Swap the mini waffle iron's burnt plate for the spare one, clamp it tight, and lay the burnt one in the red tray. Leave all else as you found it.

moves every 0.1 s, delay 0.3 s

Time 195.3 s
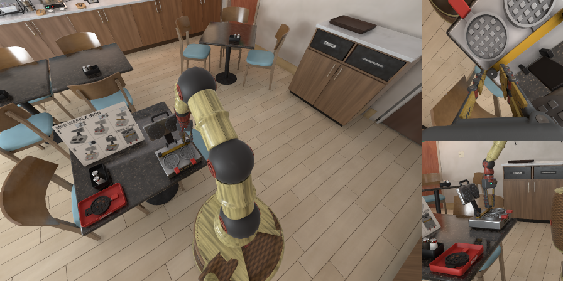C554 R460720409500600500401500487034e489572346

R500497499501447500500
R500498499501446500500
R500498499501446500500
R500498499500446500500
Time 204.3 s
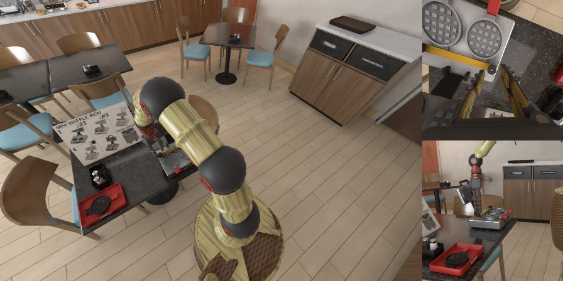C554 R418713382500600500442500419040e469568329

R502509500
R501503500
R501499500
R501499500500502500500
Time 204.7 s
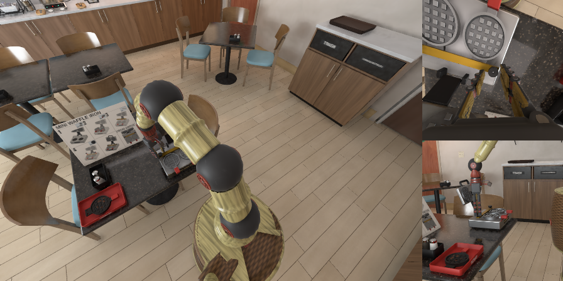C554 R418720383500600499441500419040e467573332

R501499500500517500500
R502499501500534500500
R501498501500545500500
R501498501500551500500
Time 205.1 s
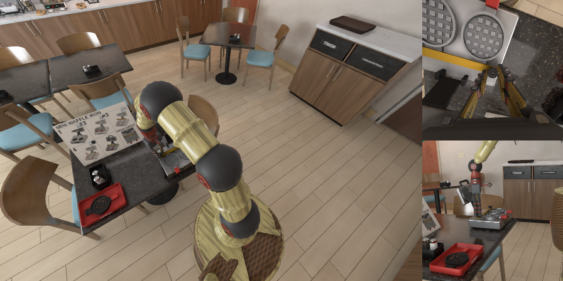C554 R418720383500600499438500422026e467573332

R501498501500553501500
R501498501500554501500
R501498501500554500500
R501498501500554500500
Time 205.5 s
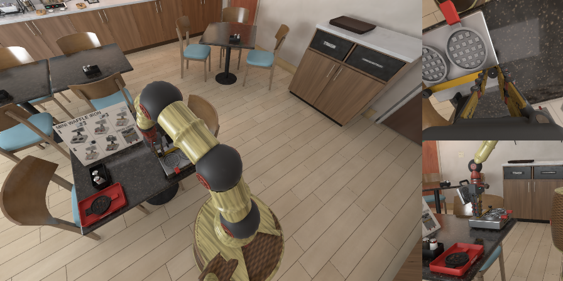C554 R418720383500600500401500489025e467573332

R501498502500554501500
R501498502500555501500
R501498502500555500500
R501498502500555500500
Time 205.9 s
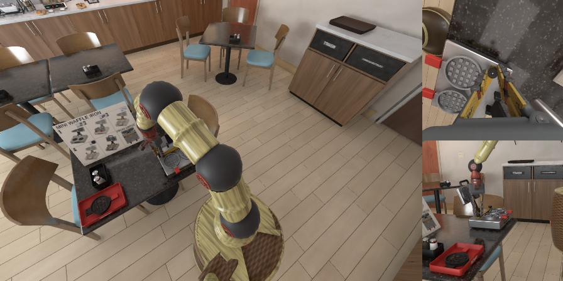C554 R418720383501600500417501555025e467573332

R502498502501555500500
R502498502501554500510
R502498502500550501500
R501498502500542501500
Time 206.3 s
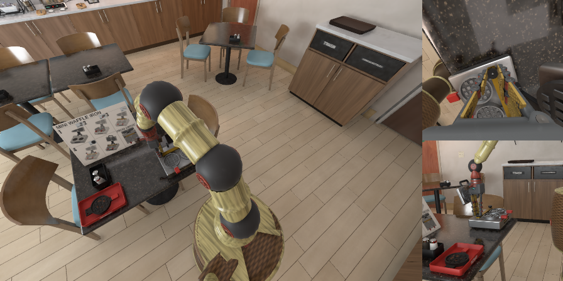C554 R418720383501600500492500600025e467573333

R502498502500526500500
hold
hold
hold
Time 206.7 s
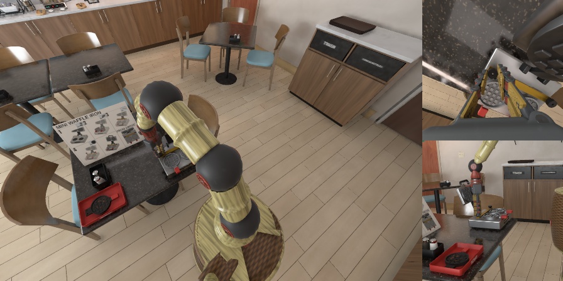C554 R418720383500600500546500589027e467573333

hold
hold
hold
R501496500
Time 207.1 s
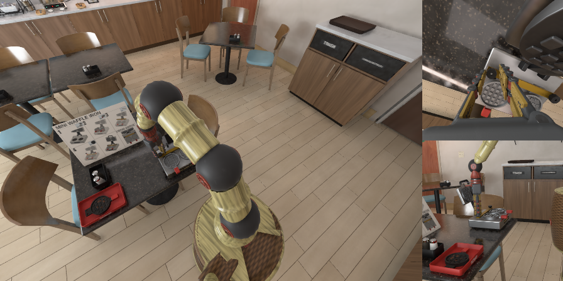C554 R418720383500600500550500587035e467573332

R501492500
R502482500
R505473499501498500540
R514469497502493498540
R525470495504487497540
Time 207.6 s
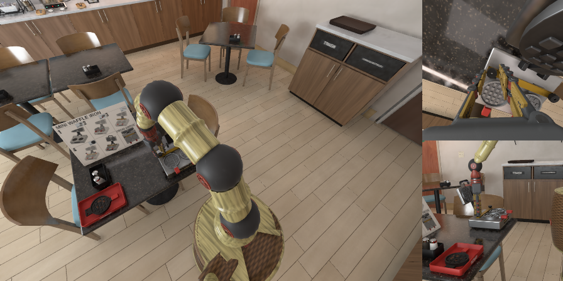C554 R418718383500600500550500587035e468571331

R538471494506480496540
R548472493508474495540
R552473493509472495540
R552474493510471495534
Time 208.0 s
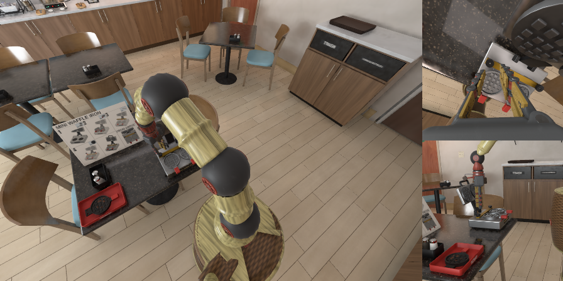C554 R425706382502600505537494593044e477560323

R552474493510471496500
R552473493510471497500
R551473493511472498500
R548475493510474499500
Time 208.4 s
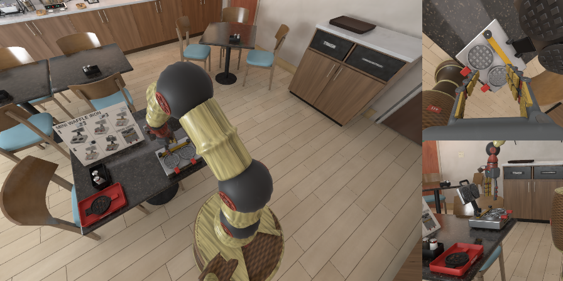C554 R447694379503598521494479598078e494547309

R537481494507480500500
R526486497505486500500
R520489498504489500500
R519489498503490500500
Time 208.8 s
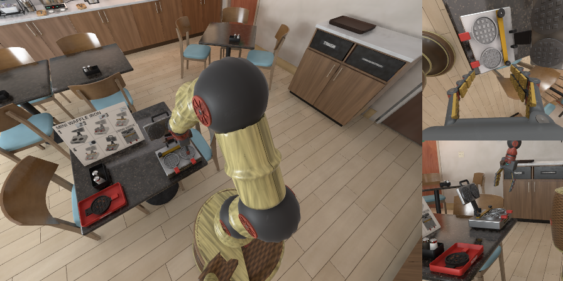C554 R467684376492593534456465583090e510539294

R517491497503491500500
R513493498502493500500
R509495499
R504497501501499500500
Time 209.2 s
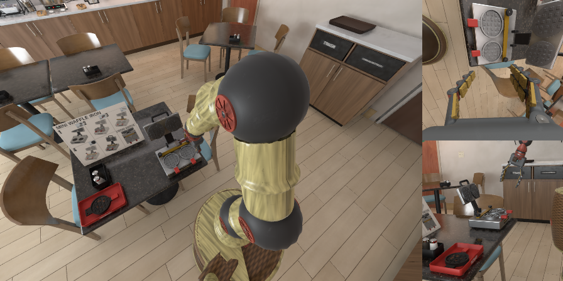C554 R475679375484591538443460572090e515534289

hold
R501499500
hold
hold
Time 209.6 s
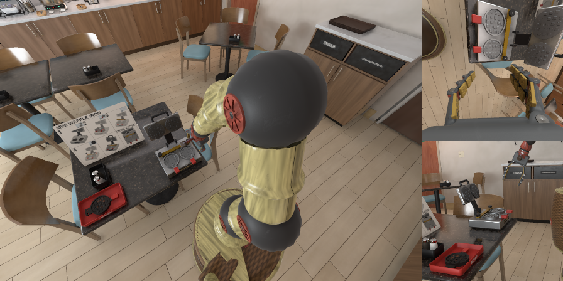C554 R478678374482590539440459568090e516534287

hold
hold
hold
hold
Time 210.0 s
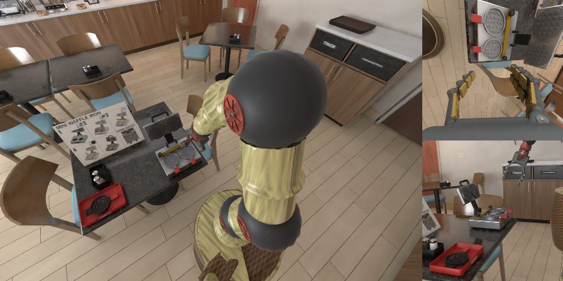C554 R478678374482591539440459568090e516534287

hold
hold
hold
hold
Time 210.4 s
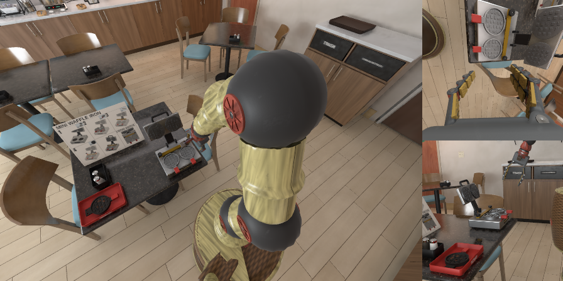C554 R478678374482591539440459568090e516534287

hold
hold
hold
hold
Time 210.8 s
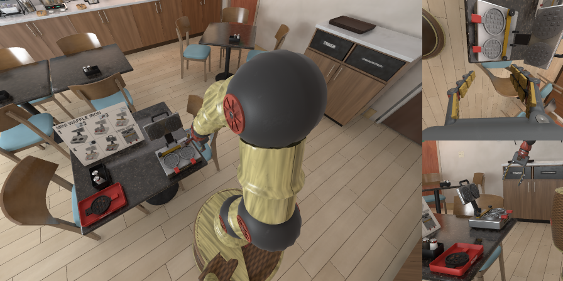C554 R478678374482591539440459568090e516534287

done
